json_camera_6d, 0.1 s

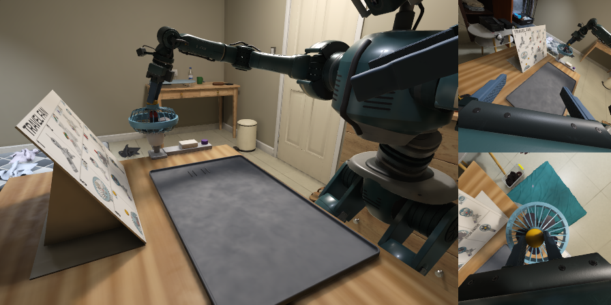R -268 -190 888, -35 87 36, 7 -35 93, 34. L 142 -76 241, -74 21 63, 54 -38 76, 110. Base. Camera 362, 2 -93 -36
{"right": {"position": [-0.268, -0.190, 0.888], "rotation": [-0.933, -0.353, -0.067, 0.068, -0.355, 0.932], "gripper": 0.034}, "left": {"position": [0.142, -0.076, 0.241], "rotation": [-0.398, -0.902, -0.166, 0.537, -0.376, 0.755], "gripper": 0.110}, "base": [0.000, 0.000, 0.000]}

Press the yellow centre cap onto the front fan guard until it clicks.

{"right": {"position": [-0.268, -0.183, 0.890], "rotation": [-0.934, -0.350, -0.066, 0.067, -0.355, 0.932], "gripper": 0.025}, "left": {"position": [0.142, -0.075, 0.241], "rotation": [-0.398, -0.902, -0.166, 0.537, -0.376, 0.755], "gripper": 0.110}, "base": [0.000, 0.000, 0.000]}
